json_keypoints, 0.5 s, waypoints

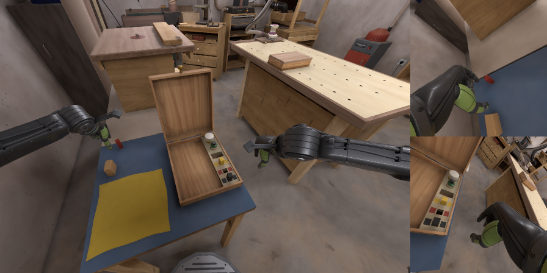R 424 -199 134, -1 -1 -100, 100 0 -1, 20, tips 15 22 124, 15 72 126, 6 43 74, -10 40 66, -22 40 59. L 551 398 106, -1 0 -100, -89 -45 1, 39, tips 15 -10 125, 15 -83 126, 6 -44 74, -10 -40 66, -21 -39 60. Base. Camera 103 0 578, 70 -1 -71, -2 -100 0
{"right": {"points": [425.6, -197.8, 253.8, 404.0, -198.8, 134.1, 443.9, -198.7, 133.5], "thumb": [15.1, 22.5, 124.5], "index": [15.0, 71.6, 125.6], "middle": [6.4, 43.1, 74.3], "ring": [-9.7, 40.2, 65.7], "little": [-21.8, 39.6, 59.0]}, "left": {"points": [552.8, 397.7, 225.9, 525.2, 384.4, 106.2, 577.4, 410.9, 105.6], "thumb": [14.6, -10.1, 124.5], "index": [15.1, -83.3, 125.5], "middle": [6.2, -43.9, 73.8], "ring": [-9.7, -40.0, 66.0], "little": [-21.4, -38.8, 59.7]}, "base": [0.0, 0.0, 0.000]}

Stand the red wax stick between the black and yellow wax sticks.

{"right": {"points": [425.6, -198.9, 254.0, 404.2, -199.7, 134.3, 443.8, -199.5, 133.7], "thumb": [15.0, 22.6, 124.5], "index": [14.8, 71.2, 125.6], "middle": [6.4, 43.3, 74.6], "ring": [-9.8, 40.1, 65.7], "little": [-21.7, 39.6, 59.1]}, "left": {"points": [608.0, 409.4, 207.4, 582.6, 393.5, 87.6, 630.8, 426.4, 87.2], "thumb": [14.7, -9.5, 124.5], "index": [14.7, -83.5, 125.5], "middle": [6.2, -44.1, 73.4], "ring": [-9.7, -39.9, 66.0], "little": [-21.2, -38.8, 59.7]}}
